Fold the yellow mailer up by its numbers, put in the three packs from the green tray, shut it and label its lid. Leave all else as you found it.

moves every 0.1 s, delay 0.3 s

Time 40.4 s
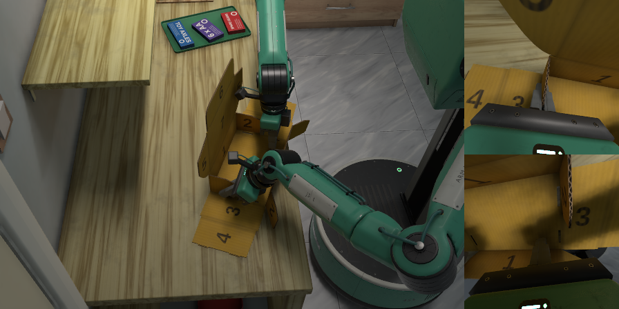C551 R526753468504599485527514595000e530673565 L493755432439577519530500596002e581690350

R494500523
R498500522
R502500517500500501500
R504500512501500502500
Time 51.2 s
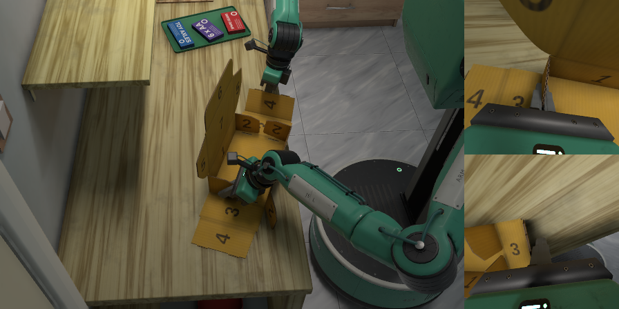C551 R522752507479597485532521592000e542670602 L492755431438576519529500596002e582690350

R493476481492500503507
R491481477493500503500
R490485474493500502507
R490491471493500502500
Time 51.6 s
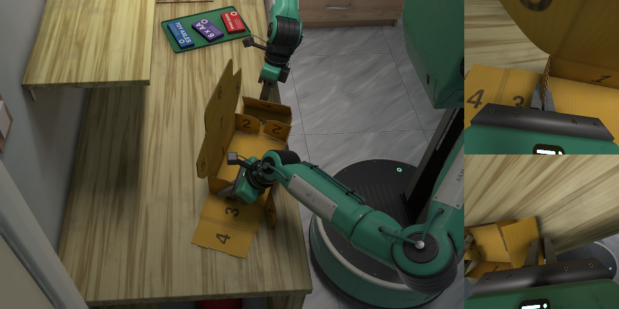C551 R520742500476594475531532590020e542668602 L492755431438576519529500596002e582690350

R490496470493500502509
R490499471498500501500
R491500474503500499508e486494468
R492504480510500497500e485491463
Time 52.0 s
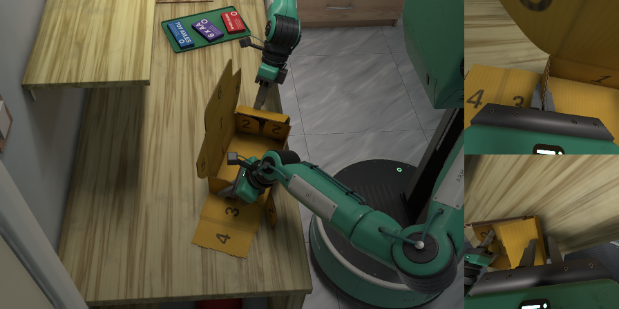C551 R516737490474591467530540587035e540668599 L492755431438576519529500596002e581690350

R494509487515500496500e486492460
R497516493518501496500e487493457
R498520497518501499496 Le499509503
R499519500516502505500
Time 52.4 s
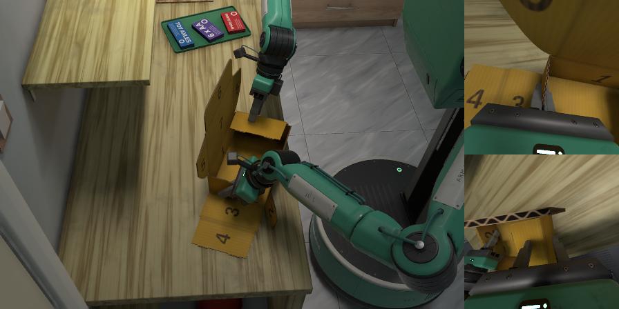C551 R513738480477594477531530590043e533666582 L492755431438576519529500596002e581690350

R499515502514502511493
R500515503513502514500
R499517503512501515493
R499517504511501516500
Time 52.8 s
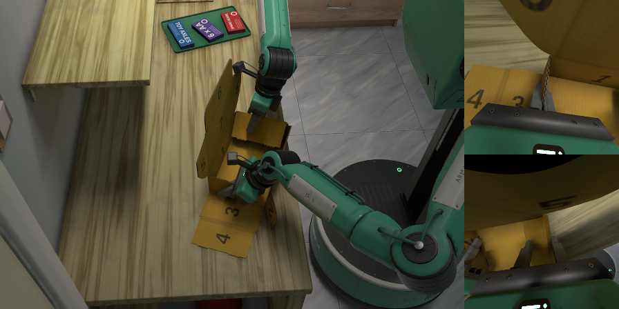C551 R512745480471596500533510594032e530664567 L492755431438576519529500596002e581690350

R498519504509500515490
R499511504506500509500
R499507503502500503491
R499503504
